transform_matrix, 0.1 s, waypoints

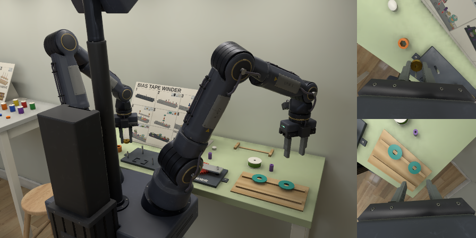R 356 -491 153, 0 0 -100, 71 -70 0, 50. L 307 211 74, 0 1 -100, 61 -79 -1, 27. Base. Camera -662 -608 663, 81 46 -37, 48 -87 -2
right matrix: 0.705 0.709 -0.002 0.356 0.709 -0.705 0.000 -0.491 -0.002 -0.002 -1.000 0.153; gripper: 0.050
left matrix: 0.794 0.608 0.001 0.307 0.608 -0.794 0.011 0.211 0.007 -0.008 -1.000 0.074; gripper: 0.027
base: 0.000 0.000 0.000

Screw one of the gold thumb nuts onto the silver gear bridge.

right matrix: 0.702 0.712 0.002 0.356 0.712 -0.702 -0.005 -0.490 -0.002 0.005 -1.000 0.153
left matrix: 0.776 0.631 0.002 0.313 0.631 -0.776 -0.002 0.093 0.001 0.003 -1.000 0.092; gripper: 0.000
base: 0.000 -0.001 -0.001
